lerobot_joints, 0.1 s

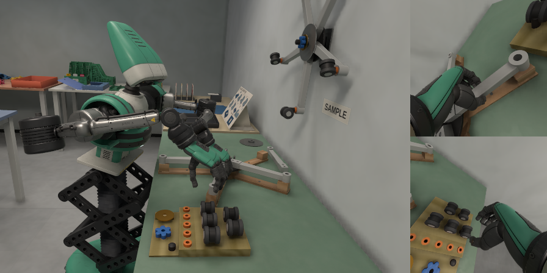R joints 60 100 -35 117 92 -63 16, 478 -399 207, 1 0 -100, 99 10 1, 44, tips 15 17 124, 21 76 126, 4 76 125, -13 77 122, -27 79 109. L joints 96 21 -90 112 47 -89 84, 480 -47 69, 0 5 -100, -99 11 1, 25, tips 15 -28 125, 21 -67 126, 4 -67 126, -13 -67 121, -28 -63 109. Torso joints 172. Base. Camera 583 -1126 590, -15 94 -31, 98 18 6
{"right_j1.pos": 60.4, "right_j2.pos": 100.5, "right_j3.pos": -34.8, "right_j4.pos": 116.6, "right_j5.pos": 92.4, "right_j6.pos": -62.7, "right_j7.pos": 16.4, "right_grip.pos": 46, "right_thumb_x.pos": 14.7, "right_thumb_y.pos": 16.8, "right_thumb_z.pos": 124.5, "right_index_x.pos": 21.1, "right_index_y.pos": 76.2, "right_index_z.pos": 125.6, "right_middle_x.pos": 4.1, "right_middle_y.pos": 75.9, "right_middle_z.pos": 125.0, "right_ring_x.pos": -13.0, "right_ring_y.pos": 76.7, "right_ring_z.pos": 122.0, "right_little_x.pos": -27.2, "right_little_y.pos": 78.6, "right_little_z.pos": 109.3, "left_j1.pos": 96.2, "left_j2.pos": 20.8, "left_j3.pos": -90.5, "left_j4.pos": 111.8, "left_j5.pos": 46.7, "left_j6.pos": -89.2, "left_j7.pos": 84.3, "left_grip.pos": 26, "left_thumb_x.pos": 15.1, "left_thumb_y.pos": -27.5, "left_thumb_z.pos": 124.5, "left_index_x.pos": 20.7, "left_index_y.pos": -67.0, "left_index_z.pos": 125.6, "left_middle_x.pos": 4.4, "left_middle_y.pos": -67.1, "left_middle_z.pos": 125.6, "left_ring_x.pos": -12.6, "left_ring_y.pos": -66.8, "left_ring_z.pos": 121.2, "left_little_x.pos": -28.1, "left_little_y.pos": -62.9, "left_little_z.pos": 109.3, "t1.pos": 171.8, "forward.pos": 0.0, "left.pos": 0.0, "turn_left.pos": 0.0}

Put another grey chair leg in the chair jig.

{"right_j1.pos": 60.4, "right_j2.pos": 100.4, "right_j3.pos": -34.7, "right_j4.pos": 116.6, "right_j5.pos": 92.4, "right_j6.pos": -62.8, "right_j7.pos": 16.4, "right_grip.pos": 46, "right_thumb_x.pos": 14.8, "right_thumb_y.pos": 16.5, "right_thumb_z.pos": 124.5, "right_index_x.pos": 21.0, "right_index_y.pos": 76.3, "right_index_z.pos": 125.6, "right_middle_x.pos": 4.1, "right_middle_y.pos": 76.0, "right_middle_z.pos": 124.9, "right_ring_x.pos": -13.0, "right_ring_y.pos": 76.8, "right_ring_z.pos": 122.0, "right_little_x.pos": -27.3, "right_little_y.pos": 78.7, "right_little_z.pos": 109.3, "left_j1.pos": 96.2, "left_j2.pos": 20.9, "left_j3.pos": -90.4, "left_j4.pos": 111.9, "left_j5.pos": 46.8, "left_j6.pos": -89.1, "left_j7.pos": 84.1, "left_grip.pos": 10, "left_thumb_x.pos": 15.0, "left_thumb_y.pos": -48.4, "left_thumb_z.pos": 117.6, "left_index_x.pos": 20.1, "left_index_y.pos": -54.9, "left_index_z.pos": 121.7, "left_middle_x.pos": 3.9, "left_middle_y.pos": -62.1, "left_middle_z.pos": 124.1, "left_ring_x.pos": -12.7, "left_ring_y.pos": -64.0, "left_ring_z.pos": 120.7, "left_little_x.pos": -27.8, "left_little_y.pos": -62.9, "left_little_z.pos": 109.4, "t1.pos": 171.7, "forward.pos": 0.0, "left.pos": -0.1, "turn_left.pos": 0.0}
